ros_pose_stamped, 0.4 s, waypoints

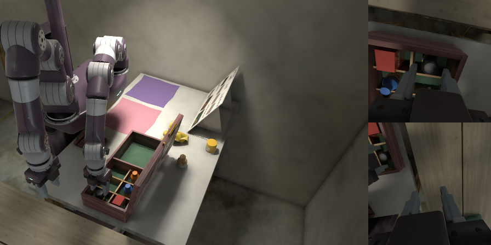R 185 -437 243, 0 -1 -100, 1 -100 1, 42. L 262 -285 90, 1 -1 -100, -100 1 -1, 48. Base. Camera 718 -823 1060, -20 73 -66, 93 35 11
right_pose: {position: {x: 0.1851, y: -0.4366, z: 0.2434}, orientation: {x: 1.000, y: 0.003, z: -0.001, w: 0.003}}
right_gripper: {position: 0.0419}
left_pose: {position: {x: 0.2620, y: -0.2854, z: 0.0905}, orientation: {x: 0.705, y: -0.709, z: 0.007, w: 0.002}}
left_gripper: {position: 0.0482}
base: {forward: 0.0000, left: 0.0000, turn_left: 0.000}

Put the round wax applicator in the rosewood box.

right_pose: {position: {x: 0.1850, y: -0.4364, z: 0.2435}, orientation: {x: 1.000, y: 0.003, z: -0.001, w: 0.003}}
left_pose: {position: {x: 0.2686, y: -0.2318, z: 0.1365}, orientation: {x: 0.674, y: -0.739, z: 0.005, w: -0.001}}
base: {forward: 0.0001, left: 0.0001, turn_left: 0.000}
